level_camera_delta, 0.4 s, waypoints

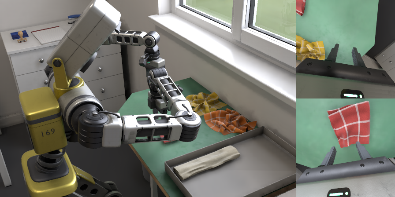R 8 813 1208, 0 100 0, 43 0 -90, 63. L -13 753 1445, 0 100 0, -72 0 70, 42. Base. Camera 875, -3 50 86, 100 5 0

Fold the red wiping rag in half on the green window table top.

R497476491499500500507 L500500500 B500500500
